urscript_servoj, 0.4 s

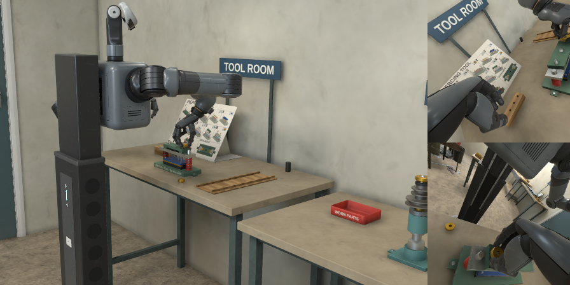R joints 79 40 -80 104 121 -74 -84, 402 26 937, 1 0 -100, -91 42 -1, 21, tips 17 27 124, 25 64 124, 6 65 124, -14 43 56. L joints -16 53 26 131 73 -81 -8, 438 387 1016, 0 0 -100, -89 46 0, 18, tips 17 -29 124, 25 -64 125, 6 -64 125, -13 -40 67. Torso joints 686. Base. Camera -891 -1736 1393, 62 75 -20, 77 -64 1
servoj([1.3818, 0.6936, -1.3962, 1.8085, 2.1189, -1.2982, -1.4639]) # right
rq_move(200) # right
set_thumb([0.017, 0.027, 0.124]) # right
set_index([0.025, 0.064, 0.124]) # right
set_middle([0.006, 0.065, 0.124]) # right
set_ring([-0.014, 0.043, 0.056]) # right
servoj([-0.2715, 0.9336, 0.4543, 2.2934, 1.2675, -1.4103, -0.1462]) # left
rq_move(206) # left
set_thumb([0.017, -0.029, 0.124]) # left
set_index([0.025, -0.064, 0.125]) # left
set_middle([0.006, -0.064, 0.125]) # left
set_ring([-0.013, -0.040, 0.067]) # left
set_torso([0.686])
set_base([0.000, 0.000, 0.0000])

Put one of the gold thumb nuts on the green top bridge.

servoj([1.3753, 0.7319, -1.4002, 1.8392, 2.1204, -1.2321, -1.3916]) # right
rq_move(240) # right
set_thumb([0.018, 0.041, 0.121]) # right
set_index([0.025, 0.060, 0.123]) # right
set_middle([0.006, 0.056, 0.121]) # right
set_ring([-0.013, 0.043, 0.056]) # right
servoj([-0.2722, 0.9333, 0.4522, 2.2934, 1.2651, -1.4090, -0.1463]) # left
rq_move(208) # left
set_base([0.000, 0.000, 0.0003])
